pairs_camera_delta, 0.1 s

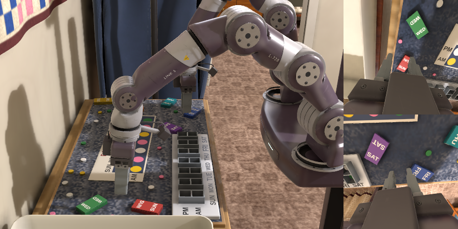R 50 -26 1501, -1 91 42, -11 -41 90, 29. L -115 159 1013, -9 90 42, 0 -42 91, 40. Base. Camera 1466, 0 -90 -43

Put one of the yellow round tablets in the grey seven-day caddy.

R: position x=-3 y=-22 z=+48 rotation rx=+0.7 ry=+0.1 rz=+0.0 | L: position x=+0 y=+0 z=+0 | base forward=+0 left=+0 turn_left=+0.0
